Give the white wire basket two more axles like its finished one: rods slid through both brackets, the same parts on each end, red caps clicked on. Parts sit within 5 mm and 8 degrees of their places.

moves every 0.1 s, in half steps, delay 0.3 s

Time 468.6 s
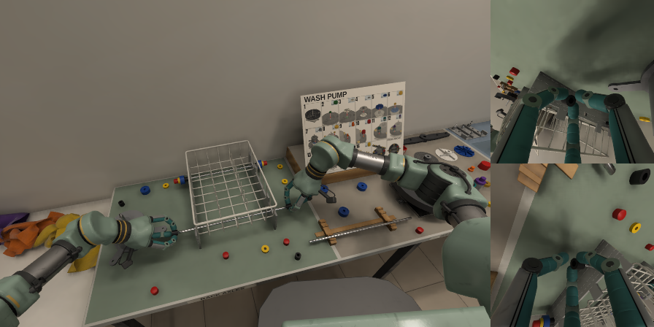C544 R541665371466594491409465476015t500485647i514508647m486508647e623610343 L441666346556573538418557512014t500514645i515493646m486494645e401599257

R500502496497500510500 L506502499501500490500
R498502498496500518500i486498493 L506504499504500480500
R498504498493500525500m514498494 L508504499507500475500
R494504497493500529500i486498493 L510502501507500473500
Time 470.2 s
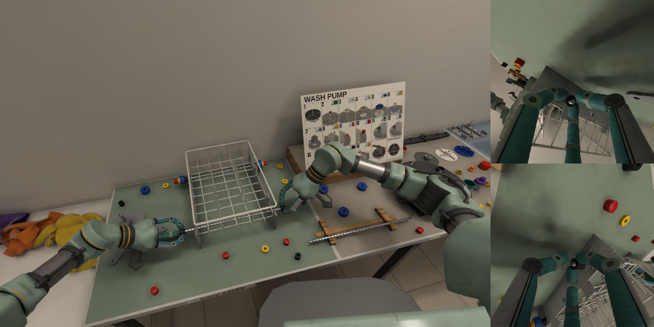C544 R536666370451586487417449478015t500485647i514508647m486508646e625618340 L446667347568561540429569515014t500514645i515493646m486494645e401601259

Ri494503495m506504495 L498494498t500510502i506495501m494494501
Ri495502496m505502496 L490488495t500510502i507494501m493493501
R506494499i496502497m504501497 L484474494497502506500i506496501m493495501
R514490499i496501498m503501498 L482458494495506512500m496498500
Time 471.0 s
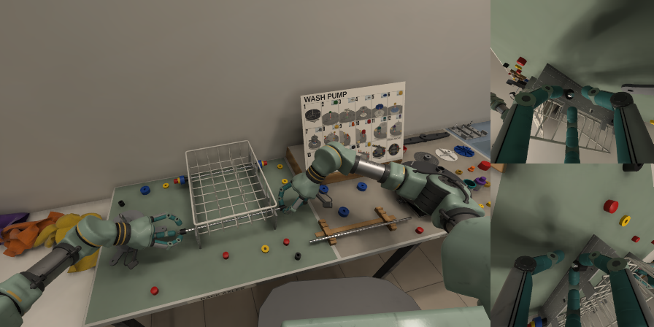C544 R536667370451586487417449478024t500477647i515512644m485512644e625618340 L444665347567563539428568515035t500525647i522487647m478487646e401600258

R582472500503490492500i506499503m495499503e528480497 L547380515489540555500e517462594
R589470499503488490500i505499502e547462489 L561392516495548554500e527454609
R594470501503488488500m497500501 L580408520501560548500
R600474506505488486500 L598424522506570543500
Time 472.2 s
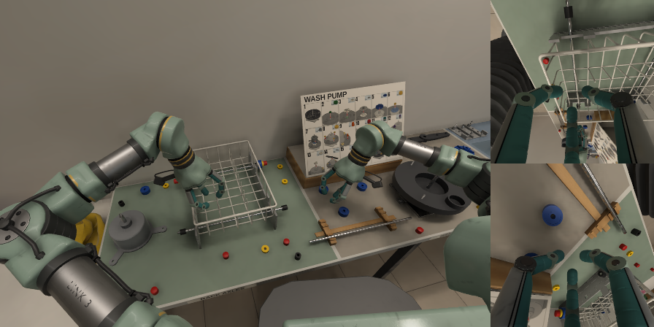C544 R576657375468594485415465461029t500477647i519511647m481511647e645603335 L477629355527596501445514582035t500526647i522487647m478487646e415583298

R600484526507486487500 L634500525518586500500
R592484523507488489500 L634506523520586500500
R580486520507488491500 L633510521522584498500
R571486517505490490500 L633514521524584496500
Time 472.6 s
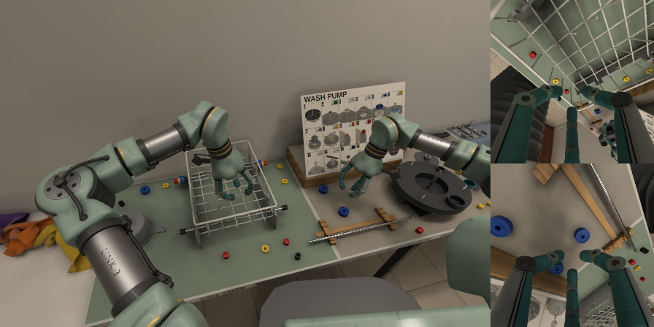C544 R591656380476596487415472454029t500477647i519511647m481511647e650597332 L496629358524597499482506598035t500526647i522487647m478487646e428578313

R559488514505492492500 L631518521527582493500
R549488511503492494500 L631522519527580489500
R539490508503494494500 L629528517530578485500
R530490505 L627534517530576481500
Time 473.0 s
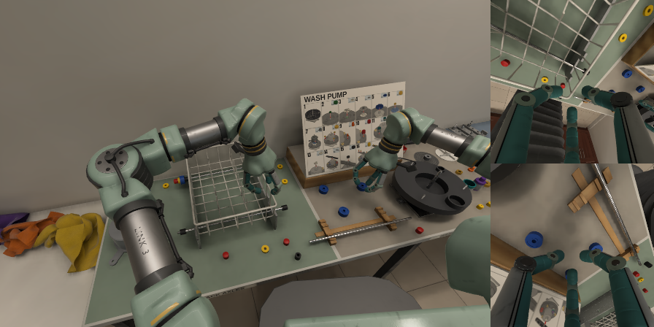C544 R607654384483598489417479448029t500477647i519511647m481511647e653594330 L519630363523597499533493594035t500526647i522487647m478487646e443577325

R518492504 L623542514532574477500
L621548512533572473500
L618556510533568467500
L616562509534566461500
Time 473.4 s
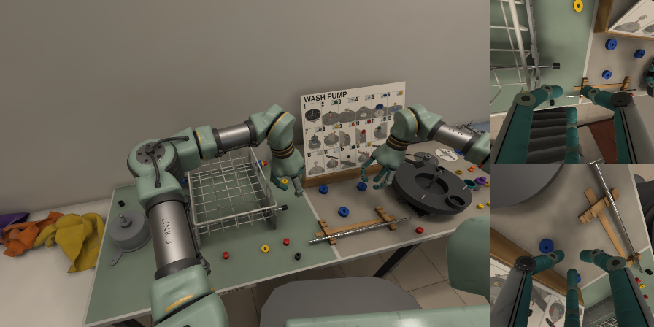C544 R613653386485598490419482445029t500477647i519511647m481511647e655592329 L540635366531595502568477570035t500526647i522487647m478487646e457580333

L614570509532564457500
L610572509529564453500
L608576507525562450500
L604574508519560450500
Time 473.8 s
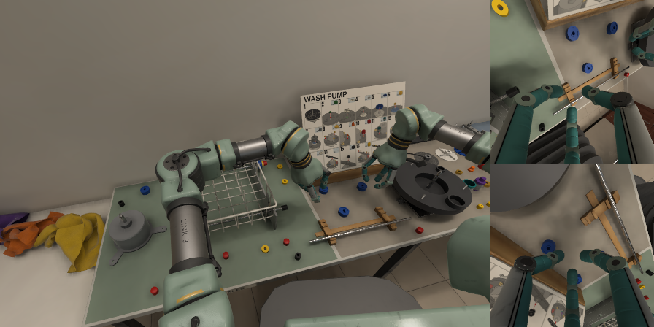C544 R614653386486598490419482445029t500477647i519511647m481511647e655591329 L559644368548588503582455535035t500526647i522487647m478487646e465591338

L592570507514552455500
L578562506510544461500
R498496496 L560554502507532471500
L544546498504522480500
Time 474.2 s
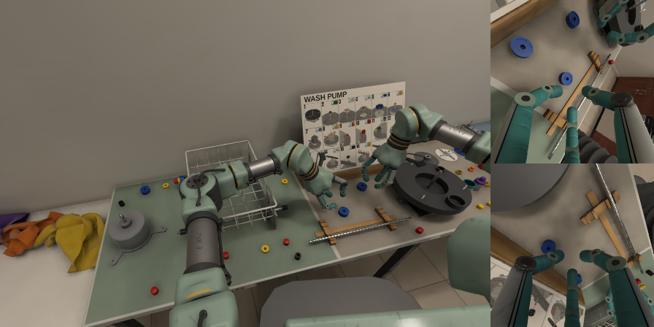C544 R614653386486598490419482445029t500477647i519511647m481511647e655591329 L575654370566575495575434505035t500526647i522487647m478487646e474610338

L526532497
L513516495
hold
hold
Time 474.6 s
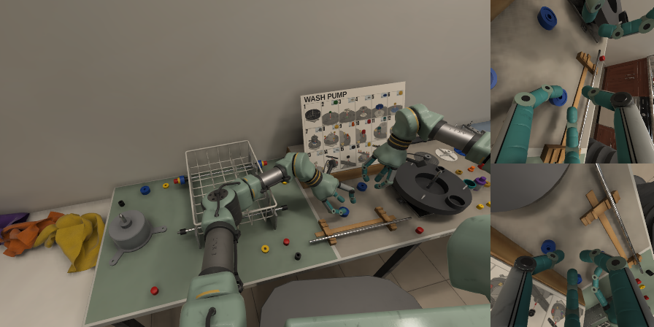C544 R614653386486598490419482445029t500477647i519511647m481511647e655591329 L587664370576562482561422488035t500526647i522487647m478487646e485623337

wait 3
L494496497
R496498498 L492496495
hold
R494496497
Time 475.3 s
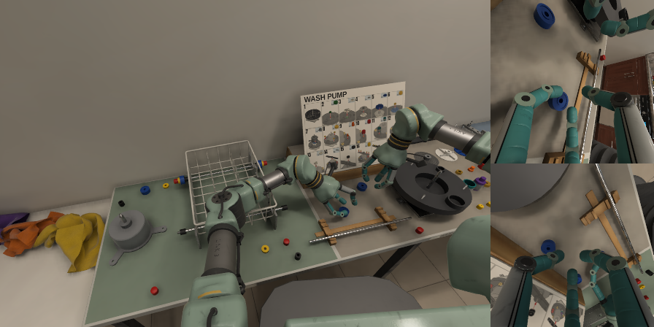C544 R614653386486598490419482445029t500477647i519511647m481511647e655591329 L588666370577562482560421486035t500526647i522487647m478487646e488625336

R496496498
hold
hold
L500508496t500507500i506497500m494497500
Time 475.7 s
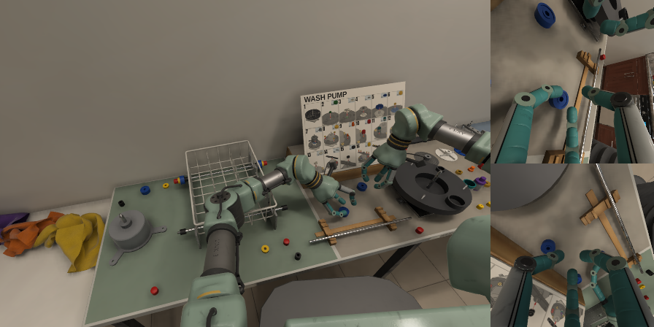C544 R613653386486598490418482445029t500477647i519511647m481511647e655591329 L587666370577562482560421486035t500526647i522487647m478487646e487625336

L505520492502500498500t500509500i508496500m492496500
L507526493
L507524493
L505518492i501499500
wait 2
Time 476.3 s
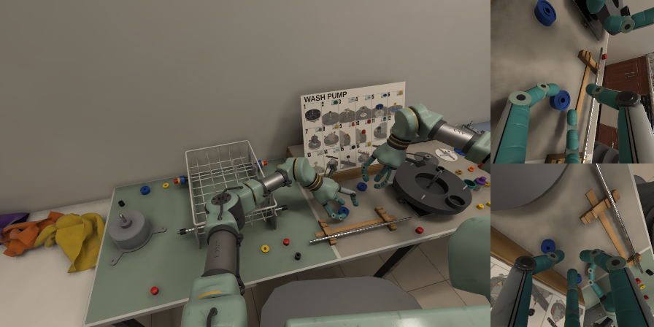C544 R613653386486598490419482445029t500477647i519511647m481511647e654591329 L588668370577561482560421486050t500533647i529484647m472484646e487626336

R498498498
hold
hold
R494498499504492496500t500497500i504502500m497502500 L498504496t500495500i496502500m503502500
R488500501507482491500t500488500i511506500m490506500 L500506496t500494500m504502500
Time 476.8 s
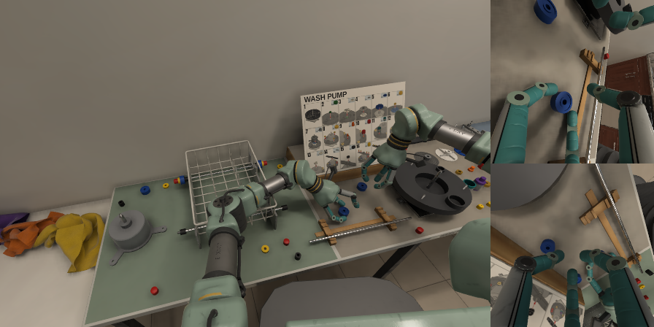C544 R613653386486598490419482445029t500477647i519511647m481511647e654591329 L589670369577561483559421486053t500534647i530483647m470483646e488628335

R482500502514470485500 Lt500494500i496502500m504502500
R476502504518462482500m493504500 Lt500494500i496503500m504502500
R471504505524452478500 L499500494i496503500m504502500
R465506505528444477500 L495490493m504502500
R463508504535434475500 L485468492498496504500t500496499i496502499m504502499
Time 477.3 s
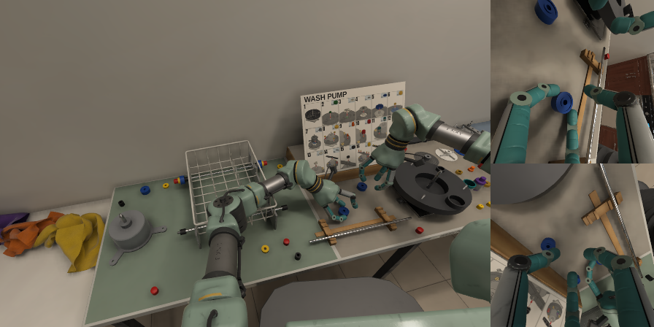C544 R612653386490599492422487439047t500468647i527515647m473516647e653591330 L589670370577561483559421485044t500529647i526485647m473485646e488628335

R462510502538428478500 L469442493499490506500t500500499i498500500m502501500
R462510500540424482500 L441414490501478512500t500501500i498500500m502501500
R462510498542422486500 L417400484498468518500
R464510496541422492500 L399390480496458524500m503501500
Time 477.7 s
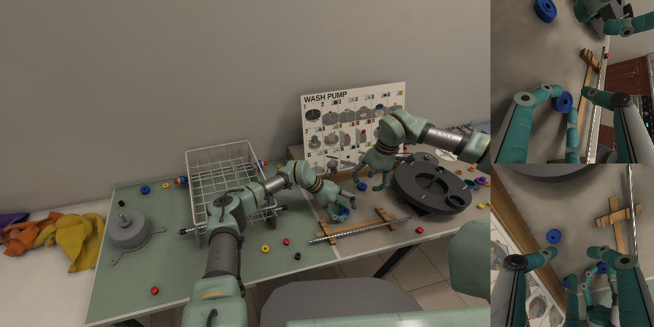C544 R608654388502600505442505419053t500465647i530517647m471517647e652589331 L589670369577561482560421486036t500524647i523487647m477487647e488627336

R466512499543420496500 L390388479493452527500i497501499
R470514499542422500500 L384394478491444529500m503501499
R468514501544422504500 L380406476489438529500m503501499
R466514501545426509500 L376420476487430529500i496501499m504501499e412404475
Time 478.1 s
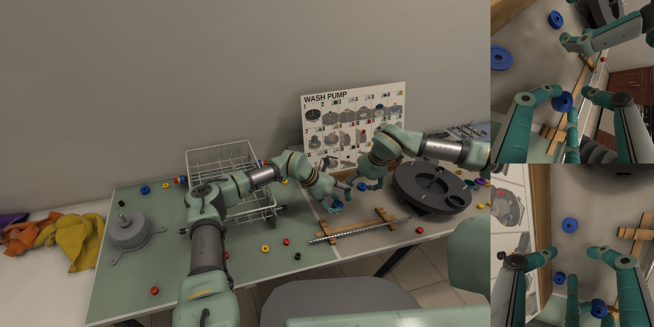C544 R603656389504596528480529406053t500465647i530517647m470517647e655590329 L578656368573568493568426496036t500525647i523487647m477487647e473616337

R462514502549428515500 L374432473485426529500m504501499
R458514502550432519500 L372444473483420528500
R455514504552438525500 L372452473481418528500
R453512505550446527500 L372460475477416526500i495501499
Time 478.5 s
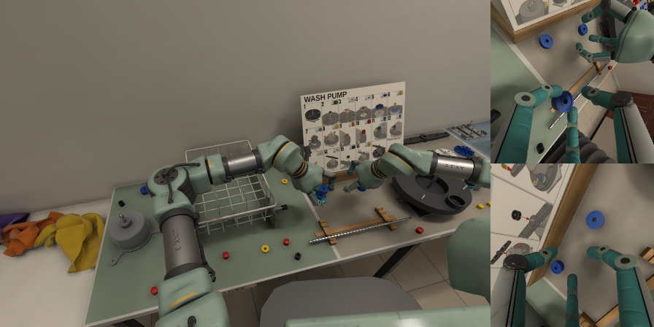C544 R598659390487587548518550415053t500465647i530517647m470517647e663596322 L559641366561578511575438522035t500525647i523487647m477487647e457599335

R453512505547454531500e517562468 L372464475476414524500
R455512506543460528500e506556479 L374470477472414519500
R457512504537466528500 L374474477470412517500m505501498
R463514504530474523500 L372478477469412513500i495500498
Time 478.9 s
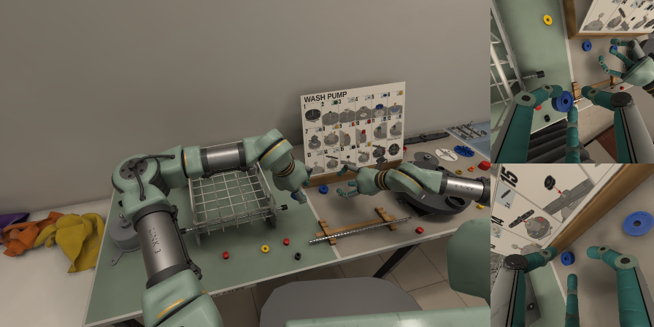C544 R590661391459569560537572441053t500465647i530517647m470517647e669605315 L539634362541588525566453558035t500525647i523487647m477488647e447586329

R467516505522480520500 L372482475467412511500
R473520505515486514500 L372484475467412507500
R479520506 L374488477466412503500m505500498
R485516505504496504500 L374490477466412499500
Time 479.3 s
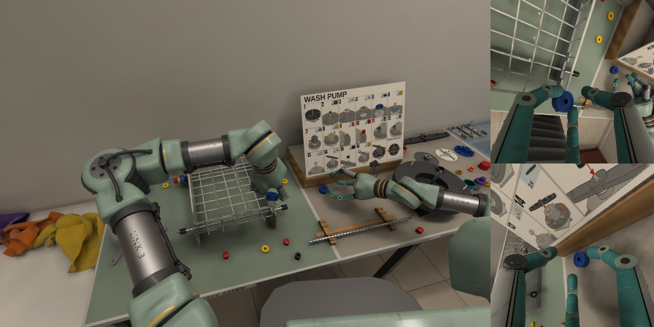C544 R584662393440551562535586463053t500465647i530517647m470517647e670614311 L521630360522594526540467585035t500525647i522488647m478488647e440578323

R492508501 L374494477466412495500i494501498
L372496477469410491500
L372500477469410487500m506500499
L372504477472410483500
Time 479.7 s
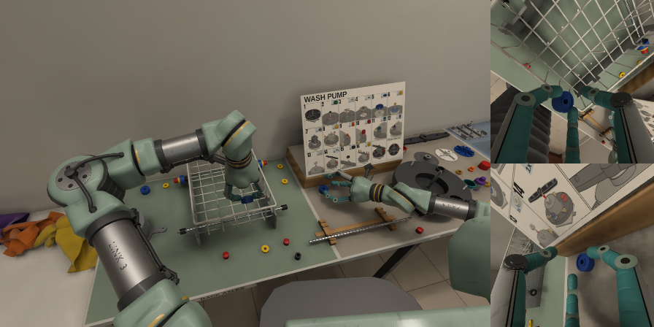C544 R580666394432541561531591473053t500465647i530517647m470517647e668619312 L499628356508599514490487599035t500525647i522487647m478488646e431576316

L372512477474410479500m506499499
L374520477476410476500
L374528475481412472500
L380542476485412470500m507500499
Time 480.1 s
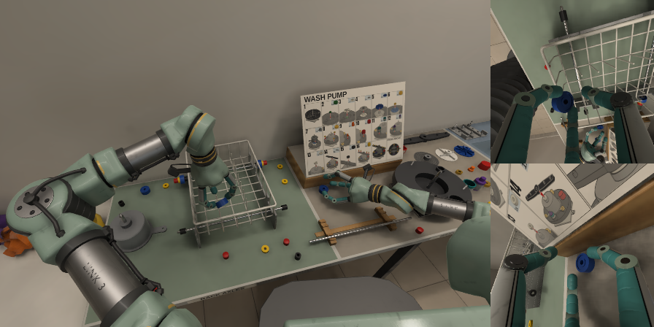C544 R579666394432541561530591473053t500465647i530517647m470517647e668619312 L481628353510599503450503586035t500525647i522487646m477488646e420579305

L386554477489416471500i494501499
L400574478493422473500m507501498
L413588481496432476500i493501499
L429604483500438478500i493502498
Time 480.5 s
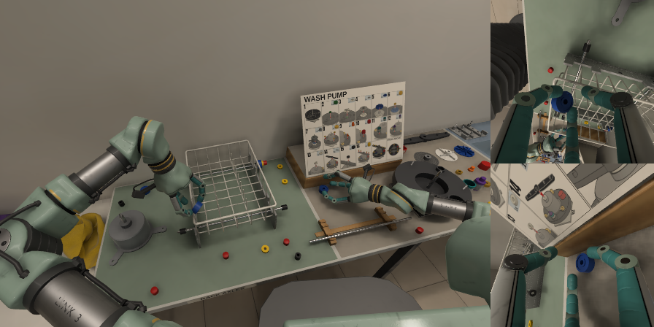C544 R579666394432541561530591473053t500465647i530517647m470517647e668619312 L462631350523597498417521552035t500525647i522487646m478487647e410587289

L439610486502444480500
L451606487504452482500
L461594488503462486500i492502498
L477576492503474490500i492501497m507501497
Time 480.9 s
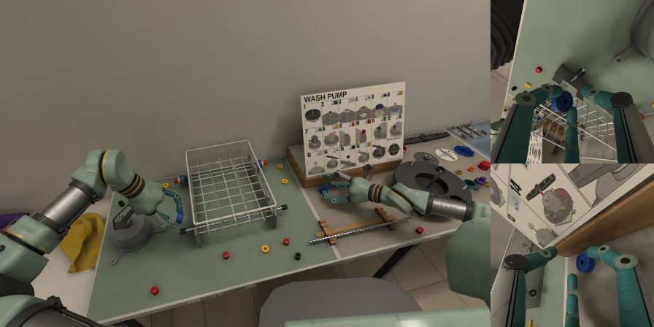C544 R579666394432541561530591473053t500465647i530517647m470517647e668619312 L445645347538592508408537510035t500525647i523487647m478487647e404595274

L488558495503484494500m507502497
L496536498
hold
L502504498
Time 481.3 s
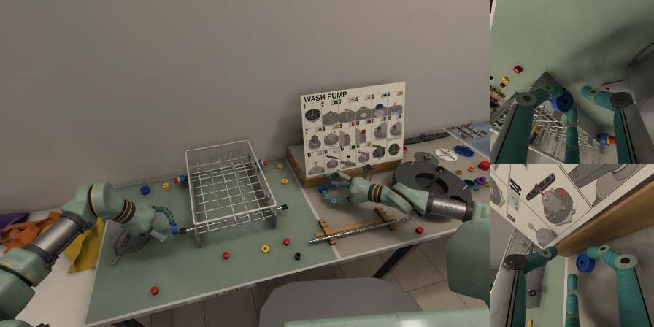C544 R579666394432541561530591473053t500465647i530517647m470517647e668619312 L439660345543589518411545491035t500525647i522488647m478487647e402599265

hold
hold
Li492501498
Lm508500498
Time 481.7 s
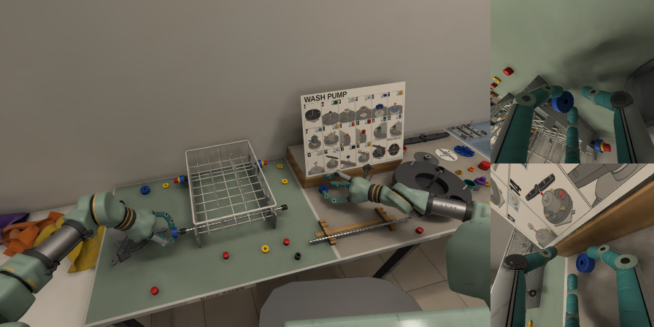C544 R579666394432541561530591473053t500465647i530517647m470517647e668619312 L438666345543588521412546487034t500525647i522488647m478488646e402600264

hold
R502498498 L504496498
R504498498 Li491501497
hold
hold
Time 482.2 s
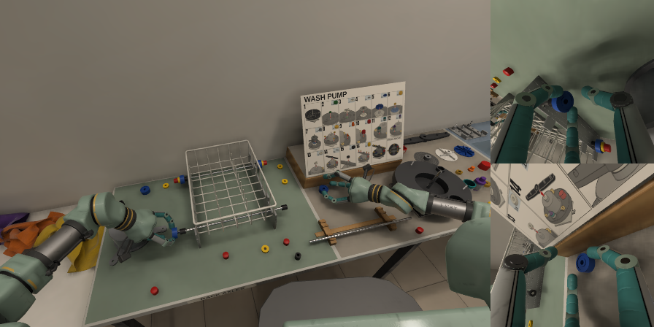C544 R579666394432541561530591473053t500465647i530517647m470517647e668619312 L438666345543588521412546487034t500525647i522488647m478488647e402600264

hold
L502498498
hold
Li491500497
R496502500
R490512501 L502496498m509501497
R484520502 Li492501497
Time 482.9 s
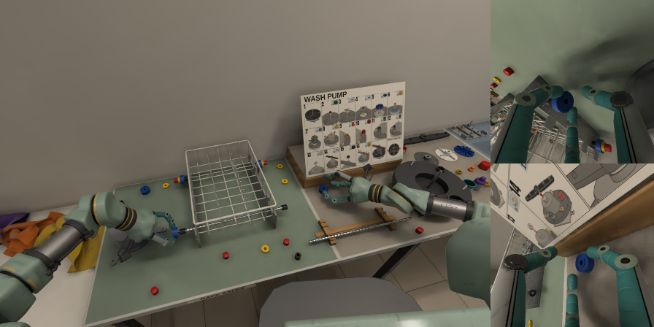C544 R579666394432541561530591473053t500465647i530517647m470517647e668619312 L438666345543588521412546487034t500525647i522488647m478487647e402600265

R483522504
R486518503
hold
hold
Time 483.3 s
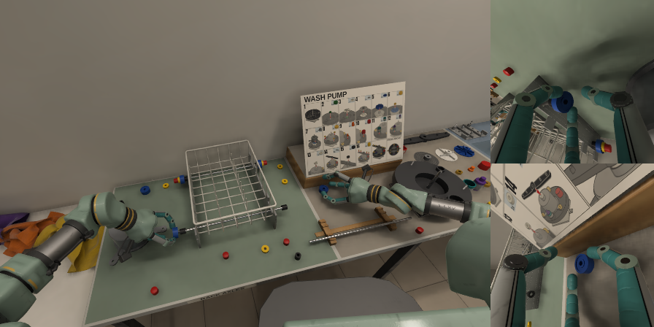C544 R578668395432541561530591473053t500465647i530517647m470517647e667620313 L438666345543588521412546487035t500525647i522487647m478487647e402600265

hold
Li491502498
Lm510501498
hold
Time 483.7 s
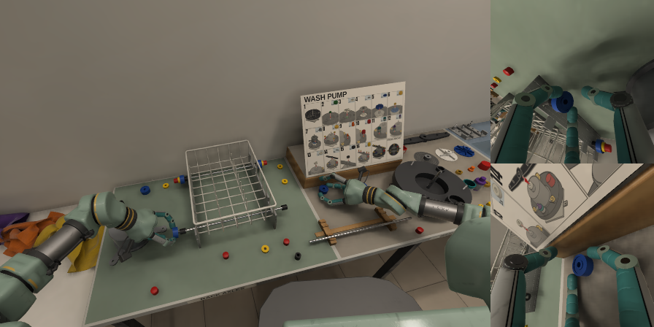C544 R576670395432541561530591473053t500465647i530517647m470517647e665623314 L438666345543588521412546487035t500525647i522487646m478488647e402600265

Li491502497
Lm510500497
R500500498t500506500i495498500m505497500
hold
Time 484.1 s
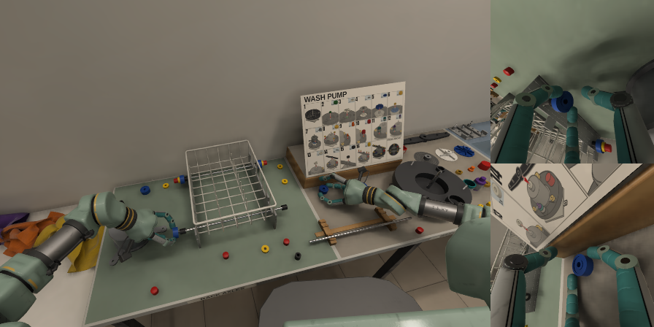C544 R576670395432541561530591473053t500465647i530517647m470517647e665623314 L438666345543588521412546487034t500525647i522487647m478488647e402600265

R500502498t500506500i495497500 Li491502496m509501496
Rt500505500i496497500m505497500
R500496498t500503499i498498499m503498499
R502490496t500505498i494497498m506496498
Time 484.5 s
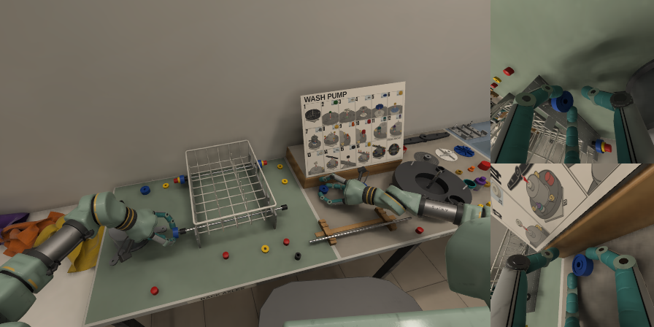C544 R576671395432541561530591473048t500468647i528516647m473516647e665623314 L438666345543588521412546487034t500525647i522487647m478487647e402600265

R503480494498502498500t500505498i493497497m507496497 Li490502497
R503468488495504493500t500505499i492496498m507496498
R494460481483510486500t500503499i493497498
R483464470466516477500
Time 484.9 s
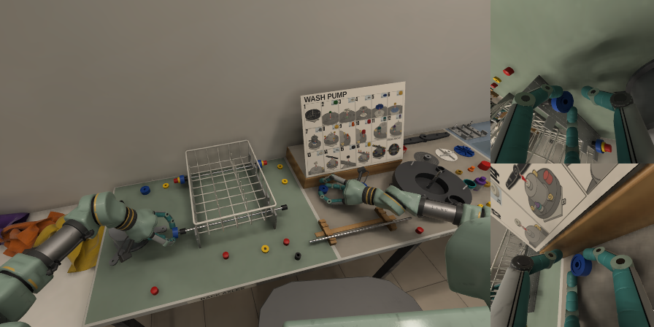C544 R576671395432541561530591473038t500474647i525513647m476513647e665623314 L438666345543588521412546487034t500525647i522487646m478487646e402600265

R470472459449528469500t500496502i498502501m502502501
R459480452433540461500i497502501m502503501e433414588
R455486451428560461500m503503500e403408605
R456488457427580465500i496501499e374412612
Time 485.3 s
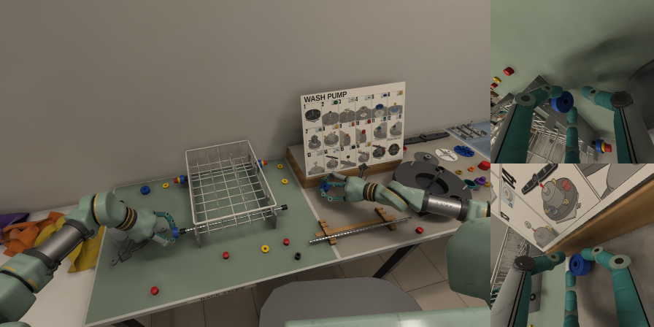C544 R576667394435546560533589468032t500480645i524511646m477510646e666619315 L438666345543588521412546487034t500525647i522488646m478487646e402600265

R459490466435598471500t500499500i495500499m504501499e357428604
R462490474444612478500m504500499e348442591 Li490502498
R466490483449620485500 Lm510501497e499496506
R467492487453624491500i495499498m505499498
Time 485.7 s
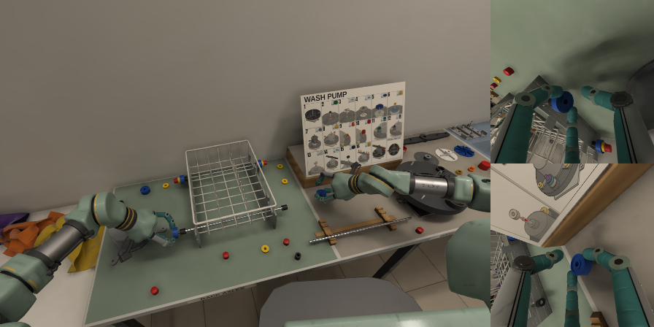C544 R570665387459575551536565433037t500476647i524513648m476513648e654606329 L438666345543588521412546487034t500525647i522488646m478487646e402600265

R465490487454624499500i494498498 Li489502497
R460490482455624508500m506498498
R454490475454618518500i494498498
R447488469457612528500i493498498m506498498 Li489502496
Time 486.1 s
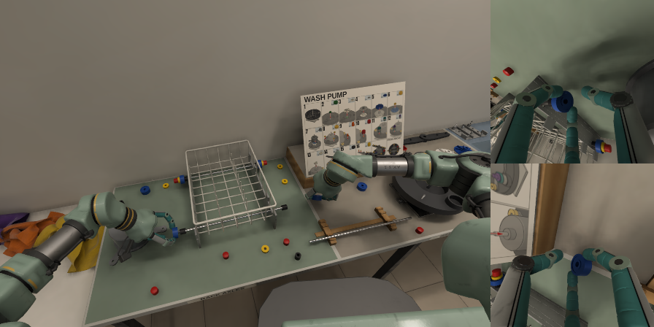C544 R565665384495593537494537407037t500475647i524514648m476514648e632598341 L438666345543588521412546487034t500525647i522487647m478487646e402599265

R443486464460600536500i493498497
R443486462468586541500m507498498
R449490463476570540500i493499497
R457496468484554537500i492499498
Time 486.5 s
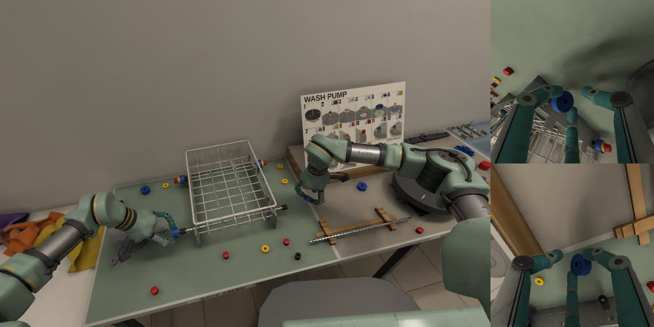C544 R558663380506599508429510430036t500475647i523513647m477513647e618600345 L438666345543588521412546487034t500525647i522488647m478487646e402599265

R467504473489540527500m508498498
R476514482494526520500m508498497 Li490502496
R485518488m509498497
R493514493i492500497
